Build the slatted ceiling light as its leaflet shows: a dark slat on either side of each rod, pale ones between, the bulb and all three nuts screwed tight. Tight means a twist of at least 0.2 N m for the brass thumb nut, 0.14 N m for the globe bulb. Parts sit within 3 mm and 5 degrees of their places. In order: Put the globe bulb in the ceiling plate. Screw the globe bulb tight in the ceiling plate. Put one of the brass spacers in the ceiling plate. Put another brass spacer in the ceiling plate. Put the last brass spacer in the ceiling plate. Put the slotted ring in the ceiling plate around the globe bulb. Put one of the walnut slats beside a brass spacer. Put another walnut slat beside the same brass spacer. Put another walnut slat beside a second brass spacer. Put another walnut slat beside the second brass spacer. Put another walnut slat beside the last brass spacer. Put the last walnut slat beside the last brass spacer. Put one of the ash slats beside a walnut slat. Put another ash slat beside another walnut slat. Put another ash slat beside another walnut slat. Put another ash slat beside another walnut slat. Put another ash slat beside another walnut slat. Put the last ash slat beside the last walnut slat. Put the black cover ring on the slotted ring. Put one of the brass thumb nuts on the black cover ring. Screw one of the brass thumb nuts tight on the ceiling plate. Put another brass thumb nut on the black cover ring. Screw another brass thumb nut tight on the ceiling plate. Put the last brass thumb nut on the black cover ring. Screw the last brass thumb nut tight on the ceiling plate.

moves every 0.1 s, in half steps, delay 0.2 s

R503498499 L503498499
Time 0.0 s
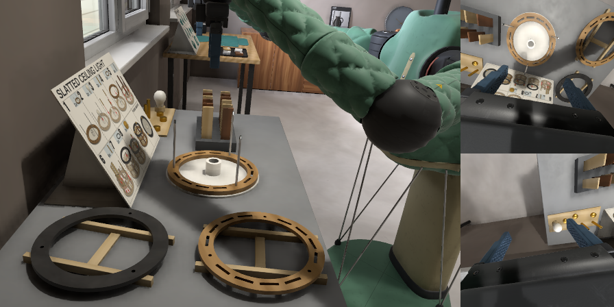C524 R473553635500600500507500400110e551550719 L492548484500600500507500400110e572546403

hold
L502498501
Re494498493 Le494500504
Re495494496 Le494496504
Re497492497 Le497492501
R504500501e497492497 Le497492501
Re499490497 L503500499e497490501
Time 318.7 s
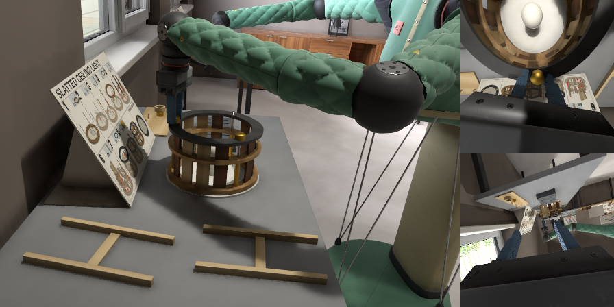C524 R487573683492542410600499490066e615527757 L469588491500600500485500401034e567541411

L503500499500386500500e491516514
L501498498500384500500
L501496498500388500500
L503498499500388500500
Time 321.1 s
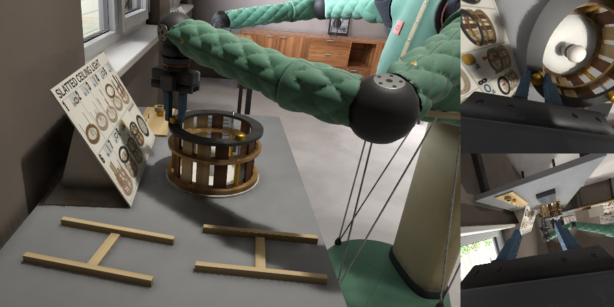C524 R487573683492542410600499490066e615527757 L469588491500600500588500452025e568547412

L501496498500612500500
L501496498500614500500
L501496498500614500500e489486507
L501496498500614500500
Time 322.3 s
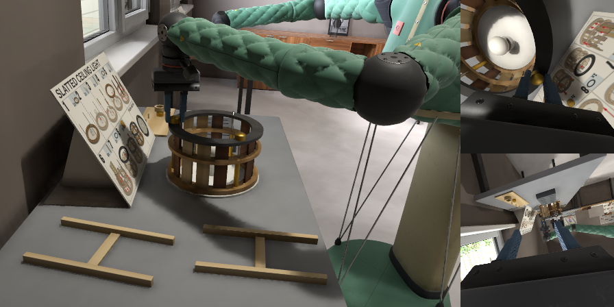C524 R487573683492542410600499490066e615527757 L469588491500600500402500482025e567538410

L502496501501614498500e488494510
L502496501501614498500
L502496501502614501500e488490509
L503496499502614501500
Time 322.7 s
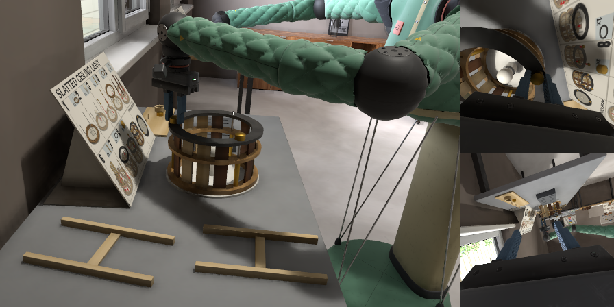C524 R487573683492542410600499490066e615527757 L469588491500600500420500560025e567535410

L503496499500614500500
L503496499500616500500e491492507
L503496499503614499500
L503496499501606498500
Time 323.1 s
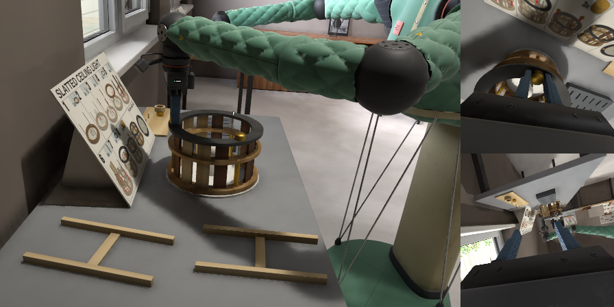C524 R487573683492542410600499490066e615527757 L469588491500600500490500599025e566533409

L503496499500568500500
L503496499502526501500
hold
hold
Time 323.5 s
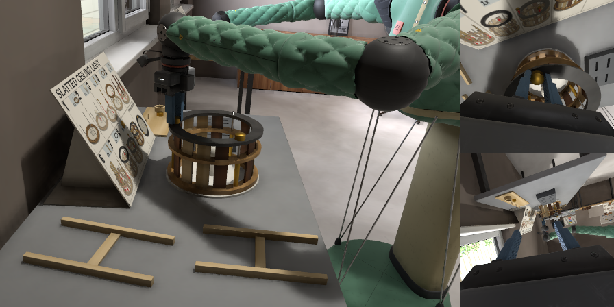C524 R487573683492542410600499490066e615527757 L469588491500600500548500588025e566531409

L503496499500500500510
L503496499500500500509
hold
hold
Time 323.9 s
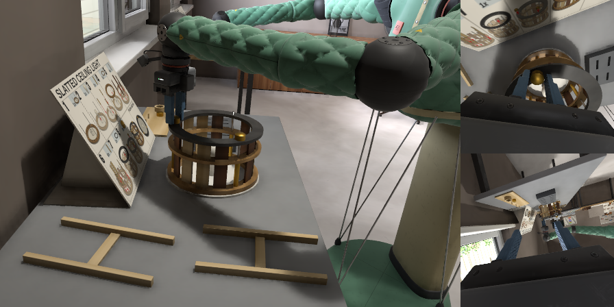C524 R487573683492542410600499490066e615527757 L469588491500600500549500587035e566531409

L501498498500492500500
L501498498500454500500e490504511
L503498499500412500500
L503496499500392500500
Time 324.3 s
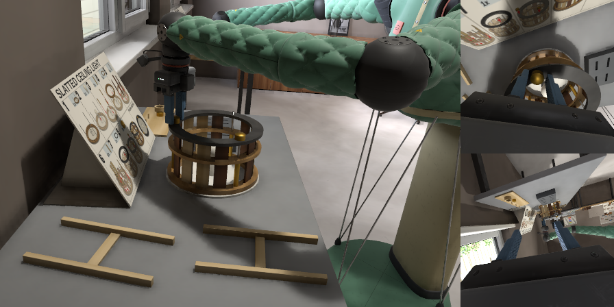C524 R487573683492542410600499490066e615527757 L469588491500600500544500590034e566531409

L503498499500386500500e492512510
L503498497500384500500
L503498497499386502500
L503498499500384500500
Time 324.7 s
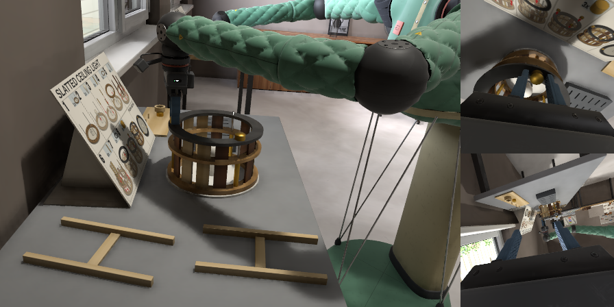C524 R487573683492542410600499490066e615527757 L469588491500600500469500595034e566533410

L503498499500388500500e489510513
L503498499500386500500
L503496499500388500500
L503498499500388500500
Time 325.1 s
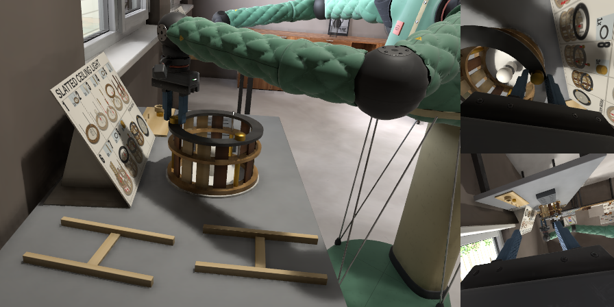C524 R487573683492542410600499490066e615527757 L469588491500600500409500541034e567535410

L503498499498384499500e488514515
L503498499498384499500
L501496498500388500500
L501498498500386500500e494516511
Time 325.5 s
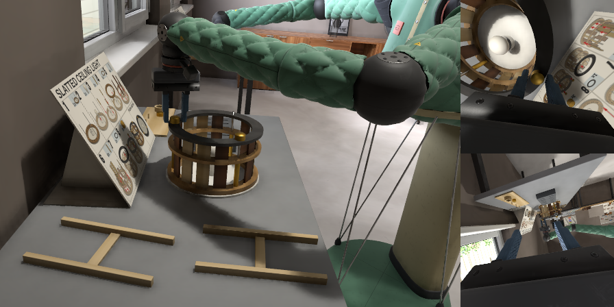C524 R487573683492542410600499490066e615527757 L469588491500600500408500461034e567538410

L503498497500386500500
L503496499500386500500
L503498499500388500500
L503500499500386500500e491516514
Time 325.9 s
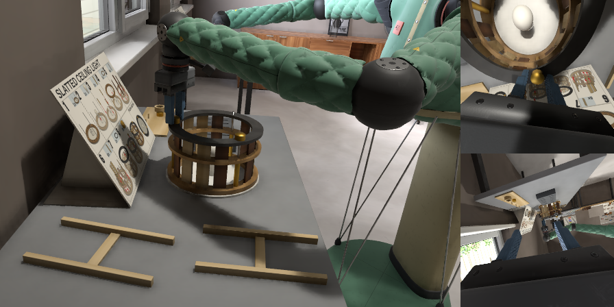C524 R487573683492542410600499490066e615527757 L469588491500600500465500406034e567540411

L503498497500386500500
L501496496499386502500
L503498499500388500500e490518516
L503498499500388500500
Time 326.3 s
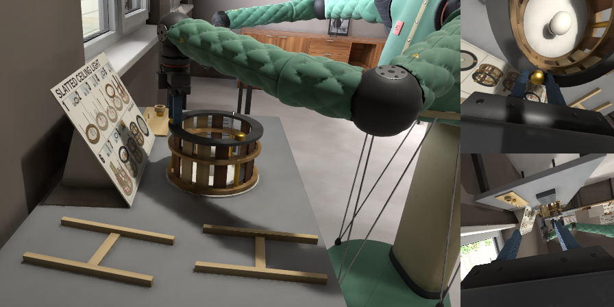C524 R487573683492542410600499490066e615527757 L469588491500600500546500411034e567543411

L503498499500384500500
L503498499500386500500
L503498499498386499500e493518514
L503498499498386499500
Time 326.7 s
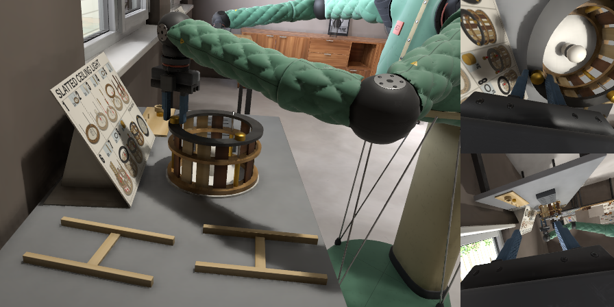C524 R487573683492542410600499490066e615527757 L469588491500600500596500472034e568547412

L501496498499392502500
L503498499499432502500
L503498499500474500500
hold
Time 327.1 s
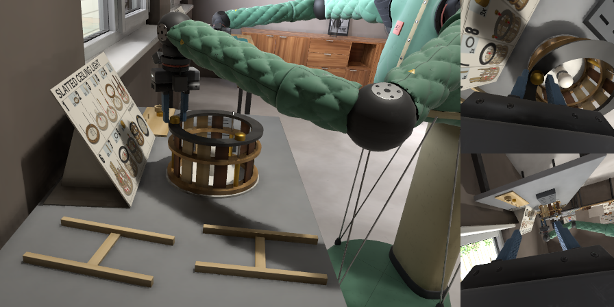C524 R487573683492542410600499490066e615527757 L469588491500600500588500547034e568551414

L501498498500500500466
hold
hold
L503496497
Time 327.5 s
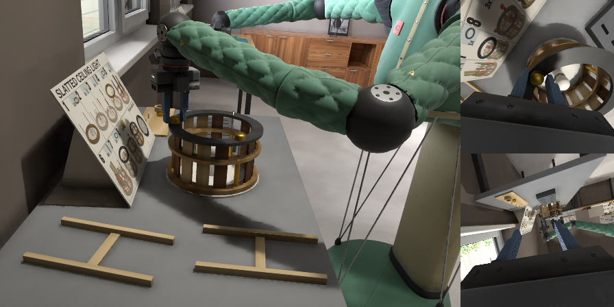C524 R487573683492542410600499490066e615527757 L469588491500600500586500552031e568552414

L503496497500508500500
L503496497500546500500e492488504
L503496497502588501500
L503496497502608501500
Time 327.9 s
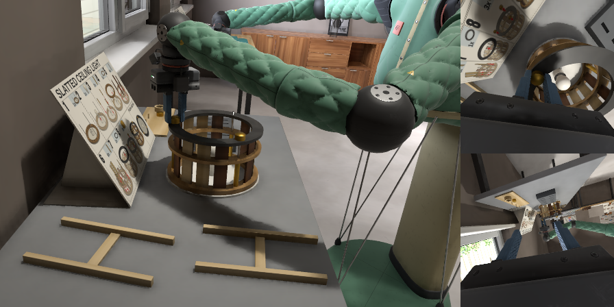C524 R487573683492542410600499490066e615527757 L469588491500600500588500547025e568552414

L503496497500612500500e488482504
L501496496500616500500
L501496498500616500500
L501496498500614500500e490484505
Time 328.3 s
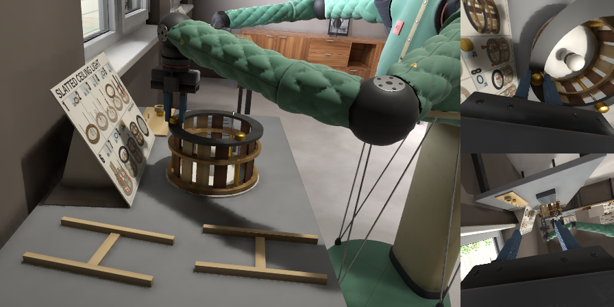C524 R487573683492542410600499490066e615527757 L469588491500600500596500472025e568548412

L501496498500614500500
L501496498500616500500
L501496498500616500500e489486507
L501496498500612500500
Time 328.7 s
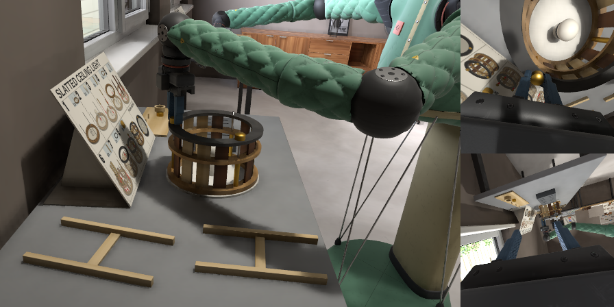C524 R487573683492542410600499490066e615527757 L470588491500600500544500410025e567544411

L501496498502616501500
L501496498502616501500e489488507
L500496500502614501500
L500496500502616501500
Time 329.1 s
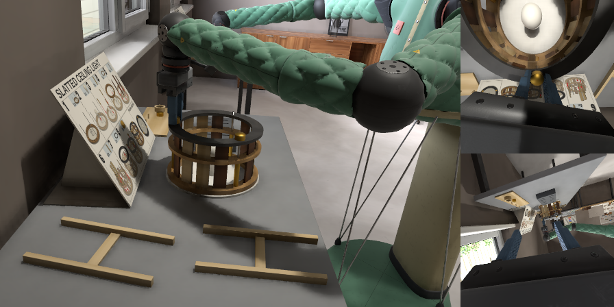C524 R487573683492542410600499490066e615527757 L470589491500600500465500406025e567541411

L500496500502616501500e489486507
L500496500501616498500
L502496501501616498500
L502496501502614501500
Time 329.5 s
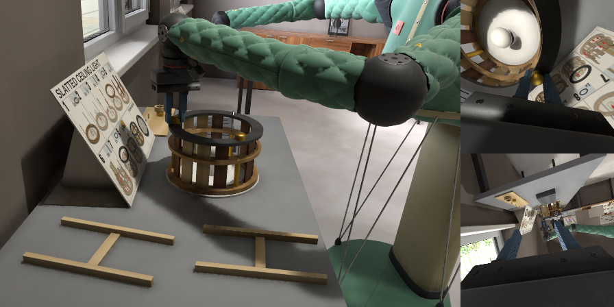C524 R487573683492542410600499490066e615527757 L469589491500600500407500462025e567538410

L502496501502616501500e488490509
L502496501500612500500
L502496501500612500500
L502496501500616500500
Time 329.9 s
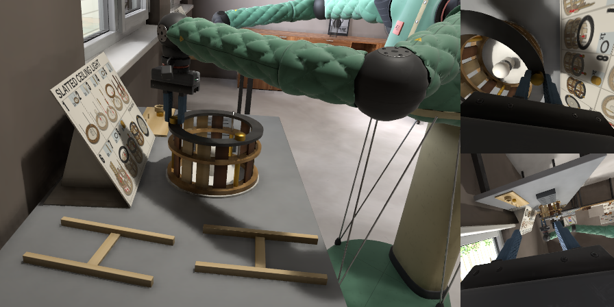C524 R487573683492542410600499490066e615527757 L469589491500600500409500542025e567535410

L504496501501614498500e488492510
L504496501501614498500
L504496499500612500500
L504496499500612500500e488494510
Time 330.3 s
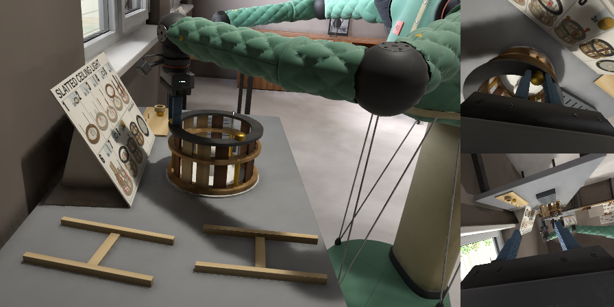C524 R487573683492542410600499490066e615527757 L469589491500600500470500595025e567533409

L504496499501606498500
L504496499501568498500
hold
L503496499502504501500
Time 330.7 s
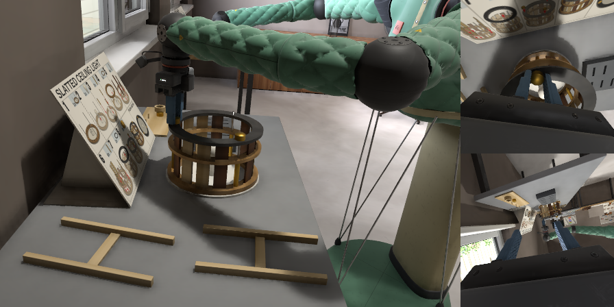C524 R487573683492542410600499490066e615527757 L469589491500600499545500590025e566531409

hold
hold
L503496499500500500510
L503496499500500500509
hold
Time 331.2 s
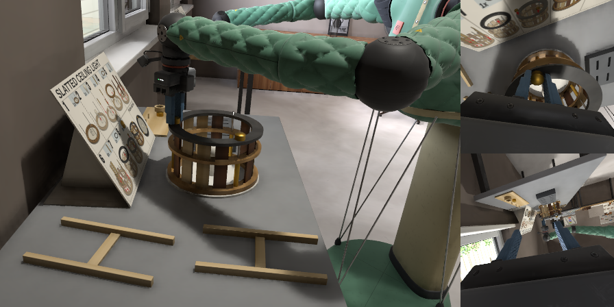C524 R487573683492542410600499490066e615527757 L469589491500600500549500587025e566531409

L503496497
L503496497500492500500
L503498499500454500500e490504511
L503498499500412500500
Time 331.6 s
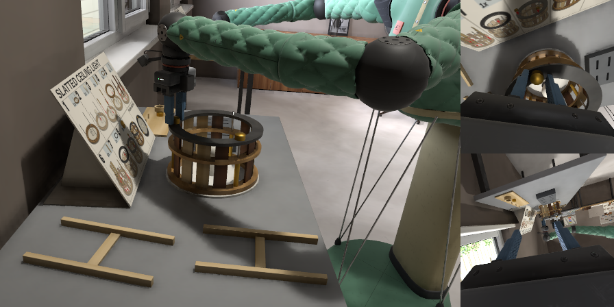C524 R487573683492542410600499490066e615527757 L469588491500600500549500587034e566531409

L501498498500392500500
L503498499500388500500e492512510
L503498499500386500500
L503496499500386500500
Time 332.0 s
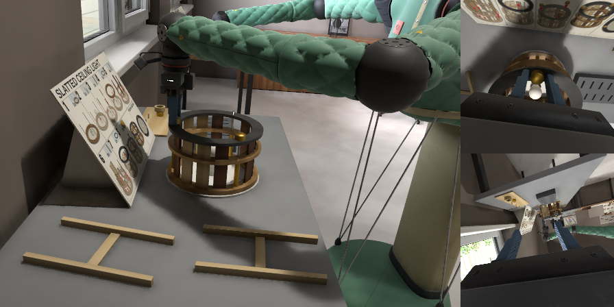C524 R487573683492542410600499490066e615527757 L469588491500600500499500600034e566533409

L503498499500384500500e491516512
L503498499500388500500
L503498499500386500500
L503498499500388500500e492510510
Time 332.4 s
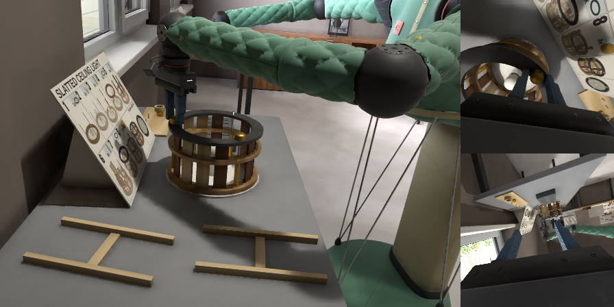C524 R487573683492542410600499490066e615527757 L469588491500600500426500567034e567534410

L501498498498388499500
L501496496498388499500
L503498499500386500500
L503498497499386502500
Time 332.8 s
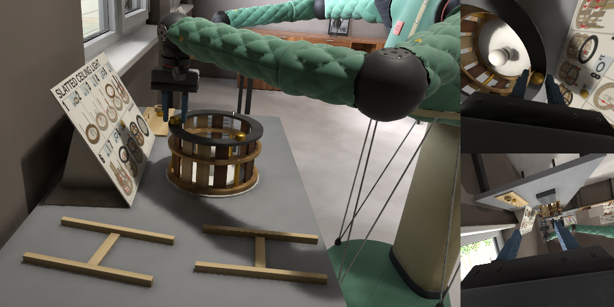C524 R487573683492542410600499490066e615527757 L469588491500600500400500491034e567536410

L503498499500386500500e491514512
L503498499500388500500
L501496498500386500500
L503498499500384500500e493518512
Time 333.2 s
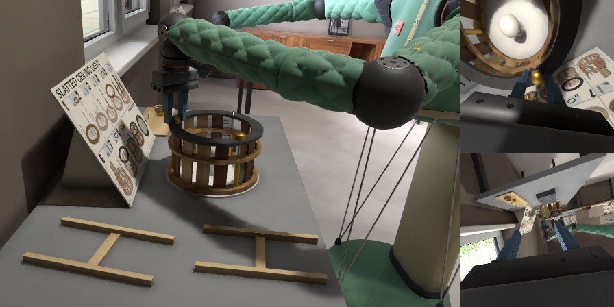C524 R487573683492542410600499490066e615527757 L469589491500600500438500421034e567540410

L503498497500386500500
L503498499500384500500
L503498499500386500500e491516514
L503498499500388500500
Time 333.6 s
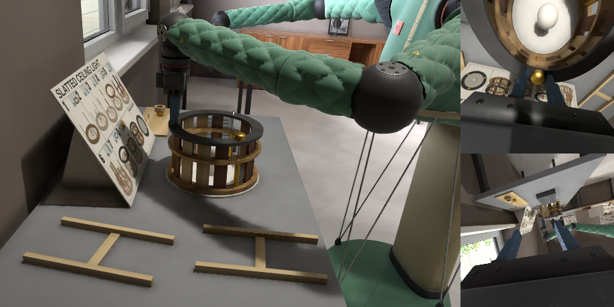C524 R487573683492542410600499490066e615527757 L469588491500600500516500401034e567542411

L503496497498386499500
L503498499498384499500
L501498498499386502500e493520514
L503498499499386502500
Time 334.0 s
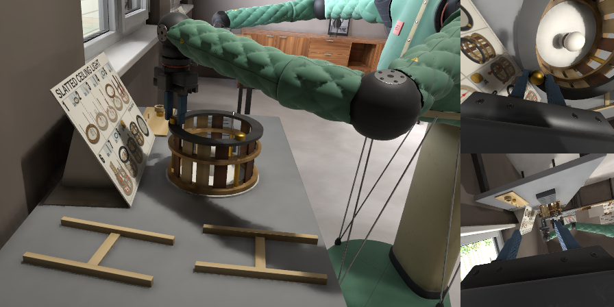C524 R487573683492542410600499490066e615527757 L469588491501600500583500444034e567546412

L503498499500386500500
L503498499500394500500e492520516
L503498499500430500500
hold
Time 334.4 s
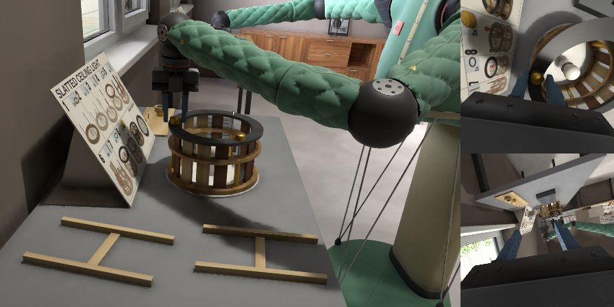C524 R487573683492542410600499490066e615527757 L469588491500600500597500523034e568550413

L503498499
L501496498500500500466
hold
L503498499
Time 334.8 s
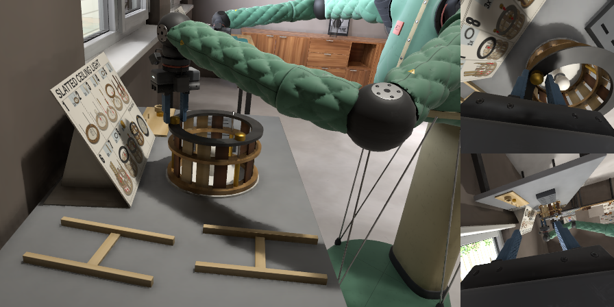C524 R487573683492542410600499490066e615527757 L469588491500600500586500551034e568551414

hold
L503498497500508500500
L503498497500546500500
L503498497500588500500
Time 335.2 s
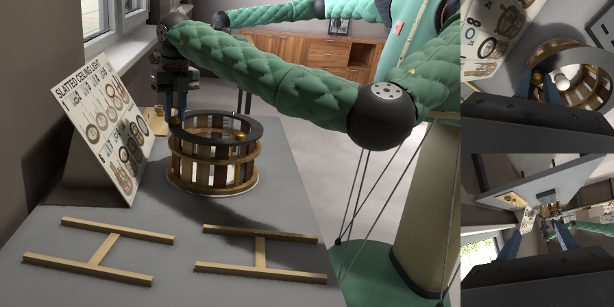C524 R487573683492542410600499490066e615527757 L469588491501600500586500552025e568551414

L503498497502608501500e490482503
L503498497502612501500
L501498496500614500500
L501498496500614500500e487484506
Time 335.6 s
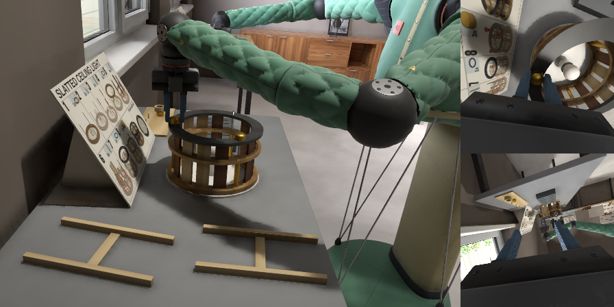C524 R487573683492542410600499490066e615527757 L469588491500600500600500502025e568549413

L501498498500614500500
L501498498500614500500
L501498498500614500500e492486504
L501498498502612501500
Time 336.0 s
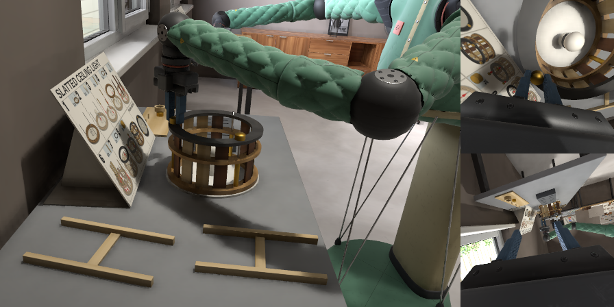C524 R487573683492542410600499490066e615527757 L470588491500600500570500428025e567545412

L501498498502612501500
L501498498502614501500e489488507
L501498498502614501500
L500498500502616501500
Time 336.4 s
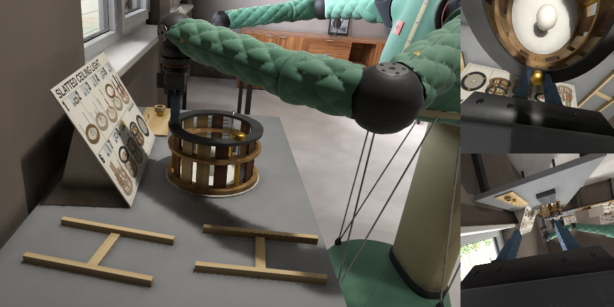C524 R487573683492542410600499490066e615527757 L470588491500600500495500400025e567542411

L500498500500614500500e492488505
L500498500502614501500
L500498500502614501500
L500498500502616501500
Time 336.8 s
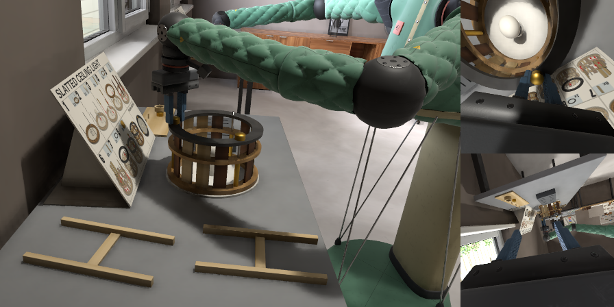C524 R487573683492542410600499490066e615527757 L470588491500600500423500436025e567539410

L502498501502616501500e488490509
L502498501502612501500
L502498501500616500500
L502498501500612500500e488494510
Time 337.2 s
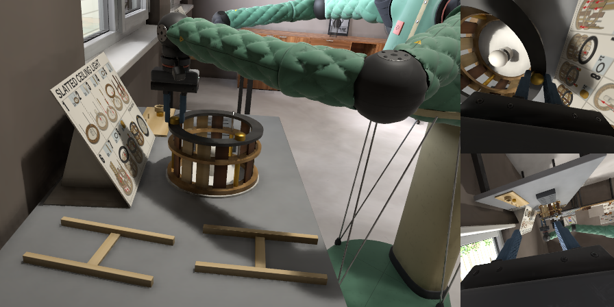C524 R487573683492542410600499490066e615527757 L469588491500600500401500512025e567536410

L502498501502614501500
L502498501502614501500e491492507
L503498499502614501500
L504498499500616500500
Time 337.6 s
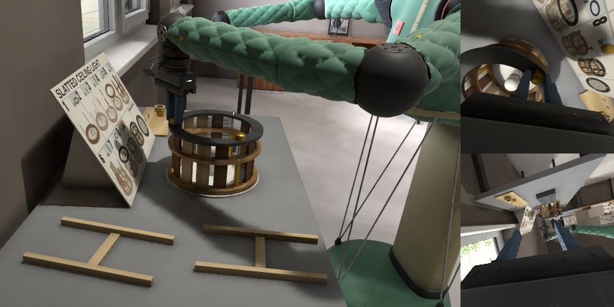C524 R487573683492542410600499490066e615527757 L469589491500600500442500581025e566534410

L504498499500614500500e491494507
L503498499501606498500
L503498499503570499500
hold
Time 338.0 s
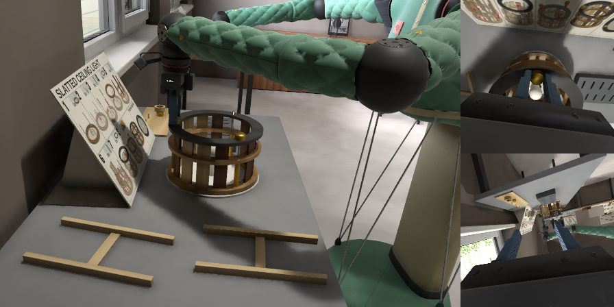C524 R487573683492542410600499490066e615527757 L469589491500600499520501598025e566532409

hold
hold
L503496499500500500510
L503496499500500500509
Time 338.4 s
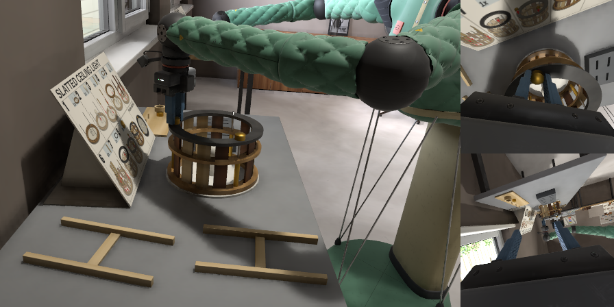C524 R487573683492542410600499490066e615527757 L469589491500600500548500587025e566531409

hold
hold
L501498498500476500500
L501498498500432500500e490506511
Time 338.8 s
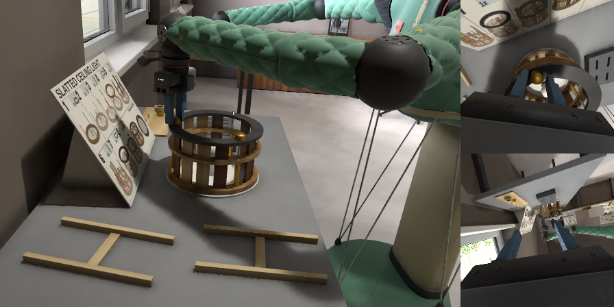C524 R487573683492542410600499490066e615527757 L469588491500600500548500587034e566531409

L503498499500400500500
L503496499499388502500
L503498499499386502500
L503498497500386500500e489512513
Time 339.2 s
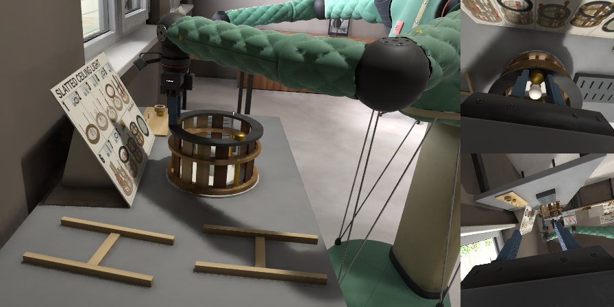C524 R487573683492542410600499490066e615527757 L469589491500600500499500600034e566532409

L503500499500384500500
L501496498500384500500
L503498499500388500500e491514512
L503498499500386500500
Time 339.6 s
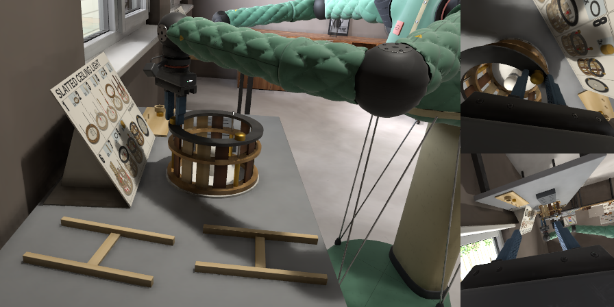C524 R487573683492542410600499490066e615527757 L469589491500600500426500567034e567534409

L503498499500386500500
L503498499500384500500e491516512
L503498499500386500500
L503496499500386500500
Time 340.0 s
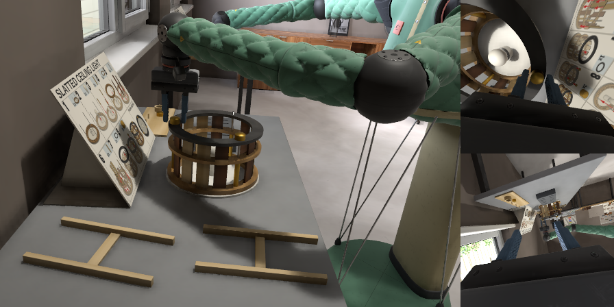C524 R487573683492542410600499490066e615527757 L469589491500600500400500492034e567537410

L503498499500386500500e491512512
L503498497500386500500
L501498496500384500500
L503498499500386500500
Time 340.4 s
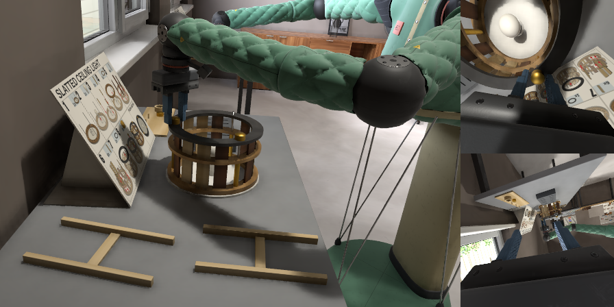C524 R487573683492542410600499490066e615527757 L469589491500600500438500421034e567539410

L503498499500386500500e491516514
L503498499500384500500
L501496498500386500500
L503498499500388500500e493518512
